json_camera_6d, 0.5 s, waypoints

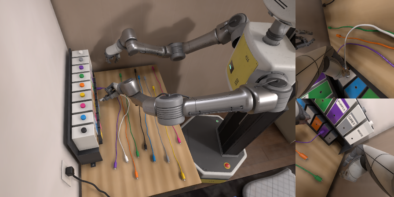R -227 -237 1241, -10 39 92, -97 15 -18, 9, tips 16 33 134, 17 68 135, 7 48 80, -11 43 71. L -252 -2 1131, -81 53 25, 10 54 -84, 0, tips 17 -40 135, 18 -61 137, 7 -48 67, -11 -47 60. Base. Camera 966, 4 -61 -79
{"right": {"position": [-0.227, -0.237, 1.241], "rotation": [0.206, 0.909, -0.363, -0.973, 0.151, -0.175], "gripper": 0.009, "thumb": [0.016, 0.033, 0.134], "index": [0.017, 0.068, 0.135], "middle": [0.007, 0.048, 0.080], "ring": [-0.011, 0.043, 0.071]}, "left": {"position": [-0.252, -0.002, 1.131], "rotation": [0.574, 0.656, 0.490, 0.097, 0.539, -0.836], "gripper": 0.000, "thumb": [0.017, -0.040, 0.135], "index": [0.018, -0.061, 0.137], "middle": [0.007, -0.048, 0.067], "ring": [-0.011, -0.047, 0.060]}, "base": [0.000, 0.000, 0.000]}

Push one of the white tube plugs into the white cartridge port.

{"right": {"position": [-0.228, -0.236, 1.241], "rotation": [0.206, 0.909, -0.362, -0.973, 0.151, -0.175], "gripper": 0.009, "thumb": [0.015, 0.033, 0.134], "index": [0.016, 0.068, 0.136], "middle": [0.007, 0.048, 0.080], "ring": [-0.011, 0.044, 0.071]}, "left": {"position": [-0.247, -0.001, 1.132], "rotation": [0.573, 0.657, 0.490, 0.099, 0.538, -0.837], "gripper": 0.000, "thumb": [0.021, -0.073, 0.121], "index": [0.023, -0.027, 0.121], "middle": [0.007, -0.049, 0.067], "ring": [-0.011, -0.047, 0.060]}, "base": [0.000, 0.000, 0.000]}
